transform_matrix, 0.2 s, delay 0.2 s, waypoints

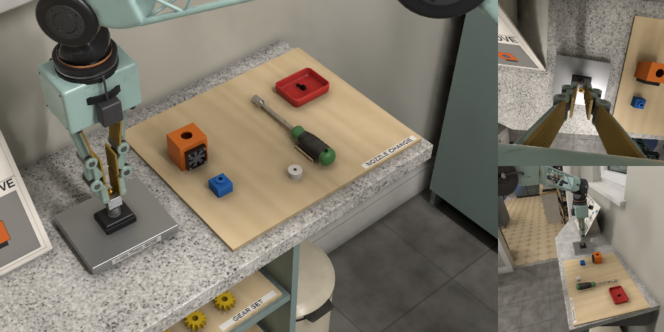R 726 -794 106, 0 0 -100, -100 4 0, 17. Base. Camera 1123 78 1053, -44 -56 -70, -78 62 -1
matrix: -0.040 -0.999 -0.003 0.726 -0.999 0.040 0.000 -0.794 0.000 0.003 -1.000 0.106; gripper: 0.017
base: 0.000 0.000 0.000

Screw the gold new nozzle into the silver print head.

matrix: -0.044 -0.999 -0.003 0.726 -0.999 0.044 0.000 -0.794 0.000 0.003 -1.000 0.106; gripper: 0.000
